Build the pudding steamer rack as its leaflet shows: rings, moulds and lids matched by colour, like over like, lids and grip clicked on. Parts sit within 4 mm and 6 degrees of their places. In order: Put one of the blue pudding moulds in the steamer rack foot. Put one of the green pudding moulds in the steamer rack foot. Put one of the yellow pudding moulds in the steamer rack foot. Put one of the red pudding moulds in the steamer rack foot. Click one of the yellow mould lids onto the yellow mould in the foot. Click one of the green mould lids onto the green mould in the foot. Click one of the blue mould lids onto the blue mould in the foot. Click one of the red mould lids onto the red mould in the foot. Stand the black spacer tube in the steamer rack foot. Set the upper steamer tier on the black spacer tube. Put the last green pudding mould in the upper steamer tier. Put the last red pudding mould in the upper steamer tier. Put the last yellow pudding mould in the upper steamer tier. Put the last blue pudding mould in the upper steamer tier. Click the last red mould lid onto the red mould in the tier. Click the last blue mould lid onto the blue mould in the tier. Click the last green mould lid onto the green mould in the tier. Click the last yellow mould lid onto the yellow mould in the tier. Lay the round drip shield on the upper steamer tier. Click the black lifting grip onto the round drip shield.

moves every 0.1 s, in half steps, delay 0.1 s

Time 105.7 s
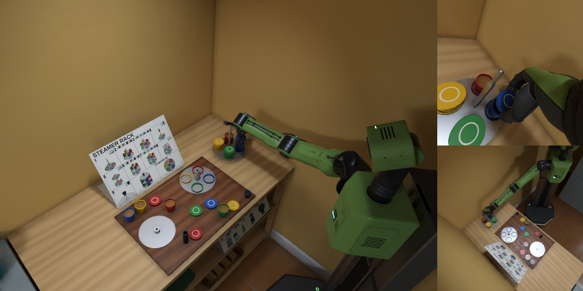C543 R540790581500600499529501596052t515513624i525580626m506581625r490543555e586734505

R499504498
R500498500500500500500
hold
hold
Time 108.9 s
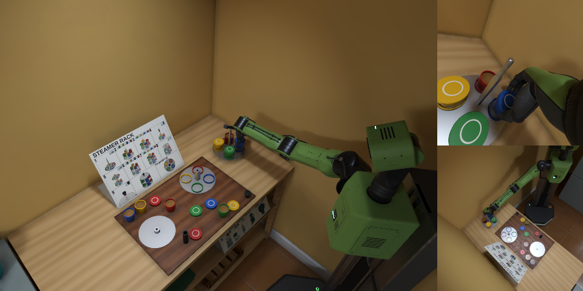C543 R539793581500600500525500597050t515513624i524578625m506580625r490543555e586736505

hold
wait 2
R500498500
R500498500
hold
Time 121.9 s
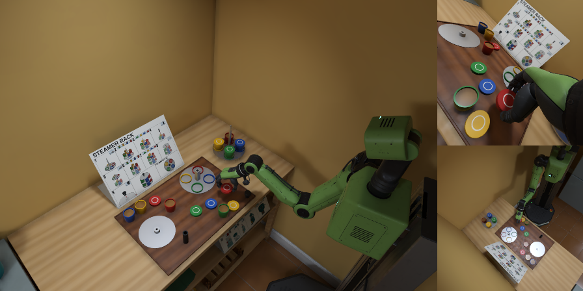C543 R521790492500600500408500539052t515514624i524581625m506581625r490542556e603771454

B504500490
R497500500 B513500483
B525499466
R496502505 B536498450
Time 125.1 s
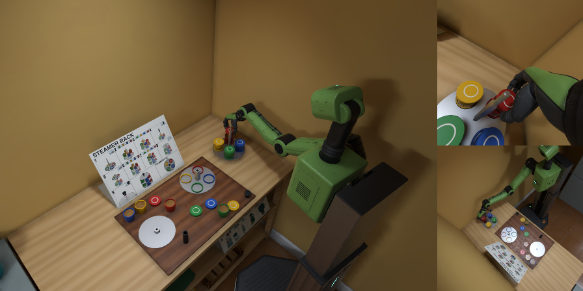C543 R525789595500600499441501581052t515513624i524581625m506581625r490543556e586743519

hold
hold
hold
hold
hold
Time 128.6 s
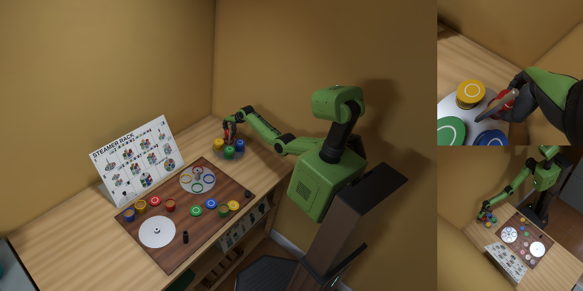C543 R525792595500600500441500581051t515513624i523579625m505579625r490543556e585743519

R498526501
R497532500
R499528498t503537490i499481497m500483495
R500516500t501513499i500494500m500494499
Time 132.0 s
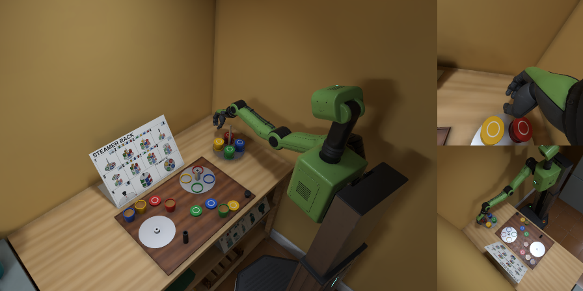C543 R507780592476597490460500592019t516532622i523566624m506566624r490540564e577734519

B500500520
R499500498 B500500538
R496500498 B500500550
R496500498 B500500550
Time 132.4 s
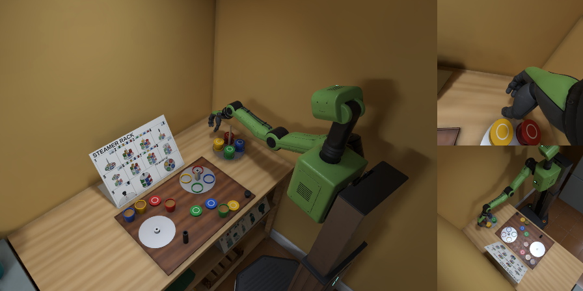C543 R498780586477596488455500589034t515523625i524571625m506571626r490540566e572734518

B500500539
B500500520
R504500502 B498500510
R505500504 B493500514
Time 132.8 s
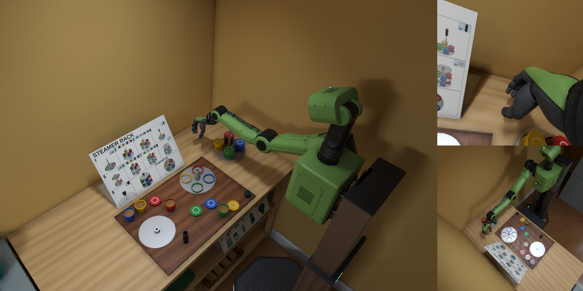C543 R480780573478597486445500584034t515522625i524571625m506571626r490540566e562734514

R500500497 B487500527
B481499539
R498496494 B476499549
B471499557
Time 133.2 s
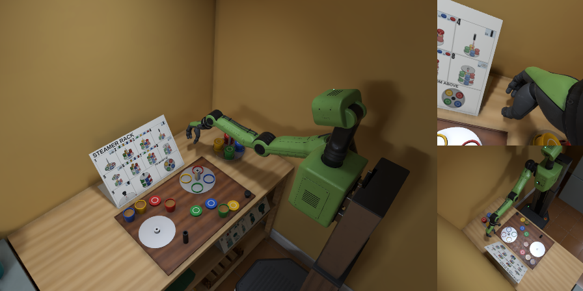C543 R471780559480597484439500579034t515523625i524571625m506571626r490540566e558734506

B468498563
R502500499 B465498571
B464498575
R499500498 B464498575
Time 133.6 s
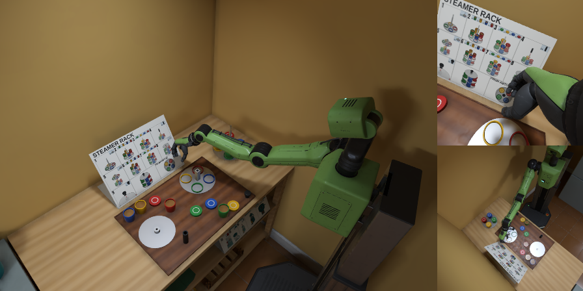C543 R458780522483597480424500565034t515522625i524571625m506571626r490540566e553734488

B464498575
B466498572
B469498567
B473499558
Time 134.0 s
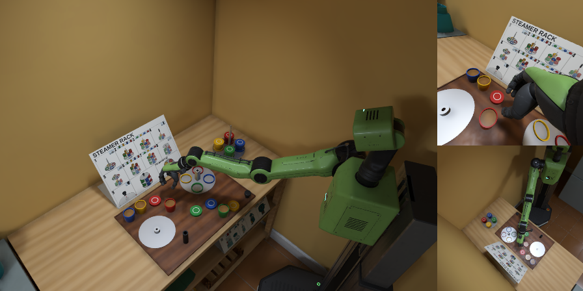C543 R451780478488597477412500547034t515522625i524571625m506571626r490540566e552734466

B477499548
R501500504500500500500 B483499538
B489500526
R500502503 B495500513
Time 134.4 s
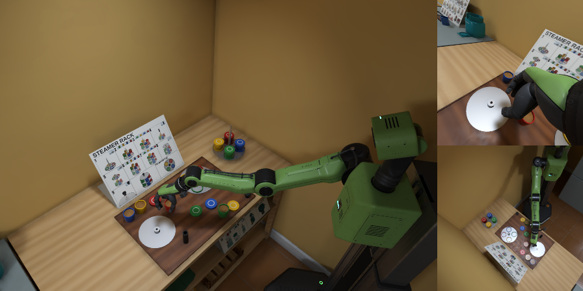C543 R453780449491597475406500533034t515522625i524571625m506571626r490540566e554734451

R500504503
hold
R500500500
hold
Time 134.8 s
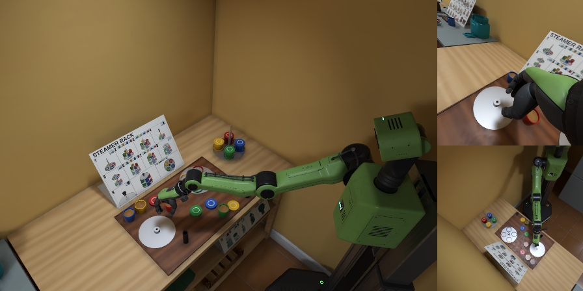C543 R453780446492597475405500532034t515522625i524571625m506571626r490540566e554734450

hold
hold
hold
hold
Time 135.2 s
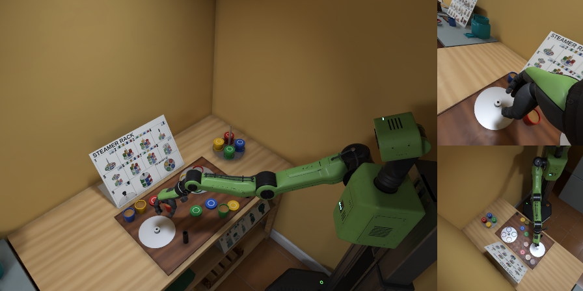C543 R453780445492597475405500531034t515522625i524571625m506571626r490540566e554734449

R506502495498502501500
R513504491496504501500
R525508484492506503500
R535510477489508505500
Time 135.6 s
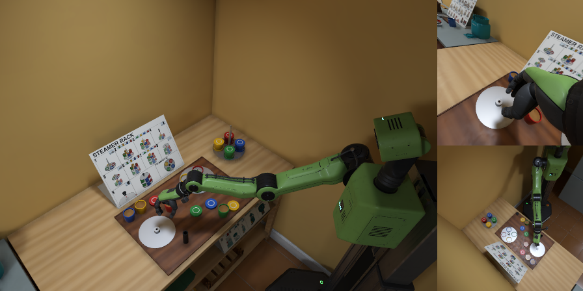C543 R454780444491596474405500532034t515522625i524571625m506571626r490540566e556737449

R549518469485510506500
R556518464483512507500
R565522463480512507500
R563520464481512509500
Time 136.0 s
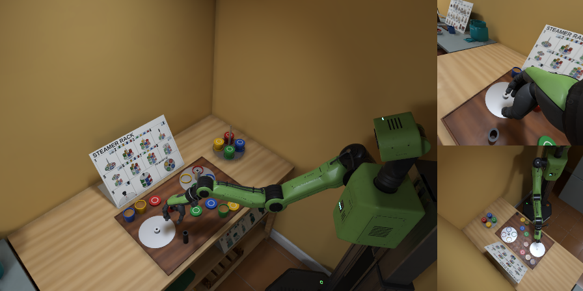C543 R463783438485593465408500539034t515522625i524571625m506571626r490540566e566752445

R553518471483510507500
R538512477489508505500
R521508488494504502500
hold
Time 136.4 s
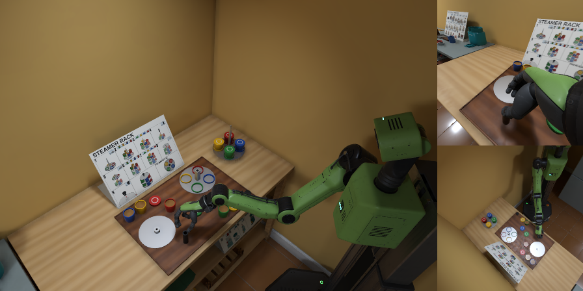C543 R474786432477587456411500546034t515522625i524571625m506571626r490540566e579763440

hold
hold
hold
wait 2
R500512500
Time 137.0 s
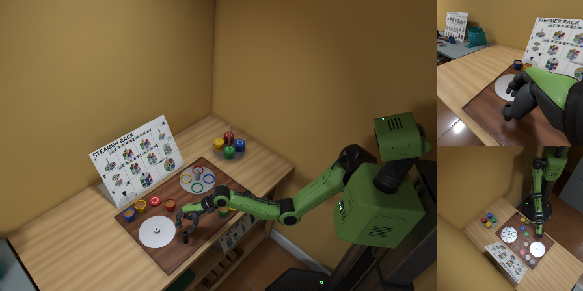C543 R475787432477587456411500546034t515522625i524571625m506571626r490540566e580764440

R500526500
R500536500
R500538500500502500500
R501532502
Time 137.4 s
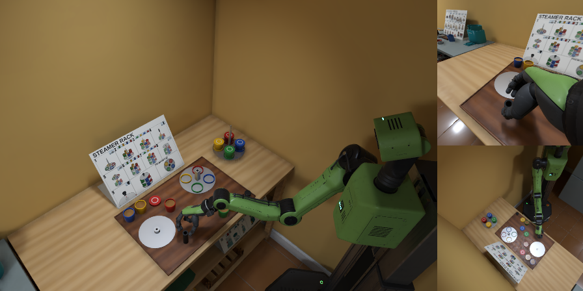C543 R475792432477587456411500546034t515522625i524571625m506571626r490540566e581764440

R501524502
R500512500
hold
hold
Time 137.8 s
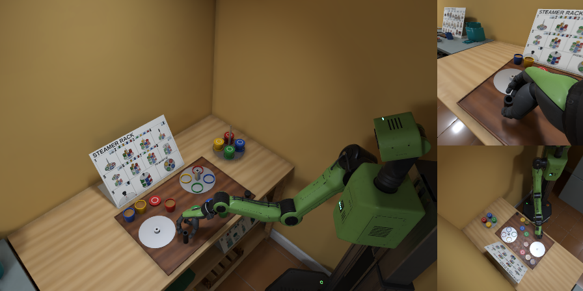C543 R475797432477587456412500547034t515522625i524571625m506571626r490540566e582765440

Rt500506500i500496500m500495500
Rt500514500i500488500m500487500
Ri500488500m500487500
Rt500505500i500495500m500494500
Rt500505498m500497498
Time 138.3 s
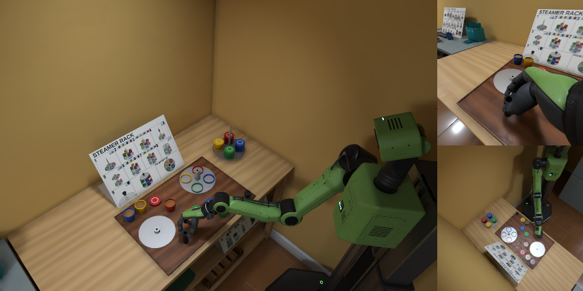C543 R475796432476587456412500547018t515529626i524562626m507563627r490540566e582765440

Rt501512496i499497499m500495497r500500498
Rt501517495i499494498m499492496r500500497
Rt501517495i499493498m499490496r500500497
Rr500500497
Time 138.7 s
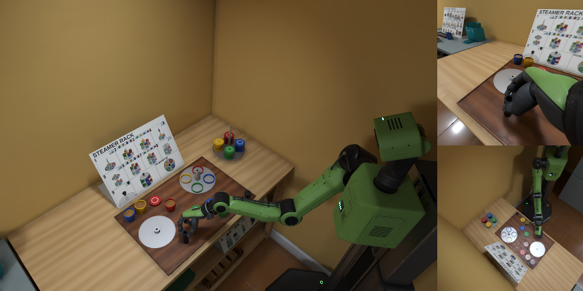C543 R475796432477587456412500547017t516531625i524562626m506564626r490540564e582765440

Rr500500497
Rr500500497
hold
Rr500501497
R500498500
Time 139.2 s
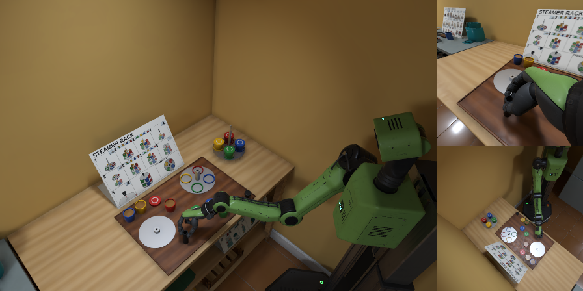C543 R475796432477587456412500547016t516531625i524562625m506563626r490540560e582765440

R500482500
R499464506r500501498
R496454528500506500500
R492456557500514500500
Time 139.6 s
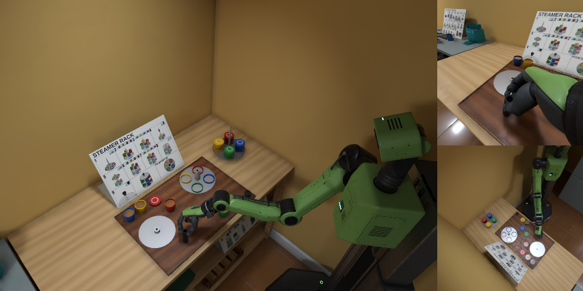C543 R475793432477587456412500547016t516531625i524562625m506563626r490541557e581765440

R489462584500520500500
R491468600500524500500
R496470610500526500500
R498470610500528500500
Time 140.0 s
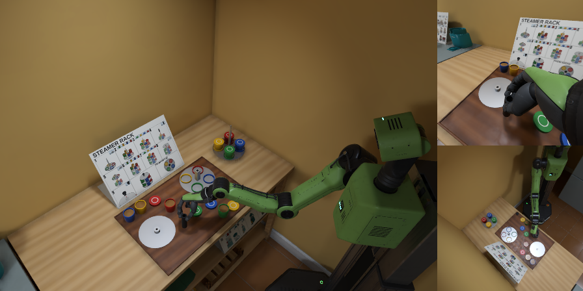C543 R473785448471587459419500558016t516531625i524562625m506563626r490542556e579763449

R504470611500528500500
R507472611500528500500
R511472611500528500500
R516472610500528500500
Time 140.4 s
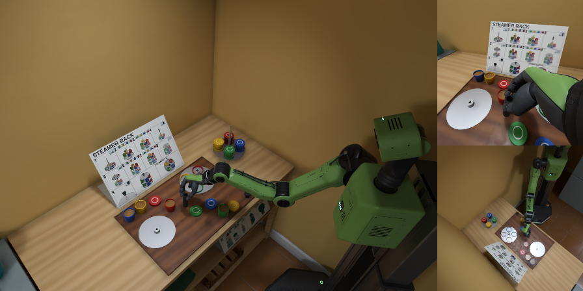C543 R473779471463587466432500574016t516531625i524562625m506563626r490542556e578761462

R521472611500528500500
R523472610500530500500
R527472609500530500500
R532470608502530499500
